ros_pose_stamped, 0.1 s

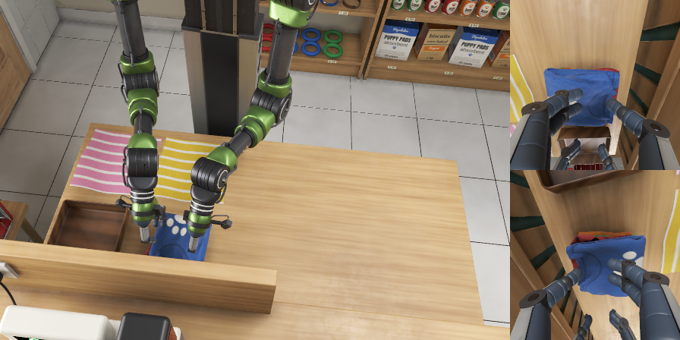R 545 -58 159, 5 13 -99, -100 3 -5, 35, tips 0 -26 145, 12 26 146, -12 26 146. L 548 59 160, 5 -13 -99, 100 -1 5, 34, tips 0 26 145, 12 -25 147, -12 -25 147. Base. Camera 1083 276 1356, -55 -7 -83, -17 98 4
right_pose: {position: {x: 0.5449, y: -0.0580, z: 0.1589}, orientation: {x: -0.696, y: 0.714, z: 0.029, w: 0.066}}
right_gripper: {position: 0.0351}
right_thumb: {thumb_x: 0.0000, thumb_y: -0.0263, thumb_z: 0.1451}
right_index: {index_x: 0.0115, index_y: 0.0259, index_z: 0.1463}
right_middle: {middle_x: -0.0115, middle_y: 0.0258, middle_z: 0.1462}
left_pose: {position: {x: 0.5475, y: 0.0591, z: 0.1596}, orientation: {x: 0.711, y: 0.699, z: -0.030, w: 0.065}}
left_gripper: {position: 0.0338}
left_thumb: {thumb_x: 0.0000, thumb_y: 0.0255, thumb_z: 0.1451}
left_index: {index_x: 0.0115, index_y: -0.0254, index_z: 0.1465}
left_middle: {middle_x: -0.0115, middle_y: -0.0254, middle_z: 0.1466}
base: {forward: 0.0000, left: 0.0000, turn_left: 0.000}

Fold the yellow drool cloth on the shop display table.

right_pose: {position: {x: 0.5032, y: -0.0618, z: 0.1744}, orientation: {x: -0.696, y: 0.714, z: 0.024, w: 0.069}}
right_gripper: {position: 0.0353}
right_thumb: {thumb_x: 0.0000, thumb_y: -0.0270, thumb_z: 0.1452}
right_index: {index_x: 0.0115, index_y: 0.0249, index_z: 0.1463}
right_middle: {middle_x: -0.0115, middle_y: 0.0248, middle_z: 0.1462}
left_pose: {position: {x: 0.5057, y: 0.0653, z: 0.1751}, orientation: {x: 0.711, y: 0.699, z: -0.027, w: 0.069}}
left_gripper: {position: 0.0344}
left_thumb: {thumb_x: 0.0000, thumb_y: 0.0269, thumb_z: 0.1449}
left_index: {index_x: 0.0115, index_y: -0.0250, index_z: 0.1465}
left_middle: {middle_x: -0.0115, middle_y: -0.0249, middle_z: 0.1465}
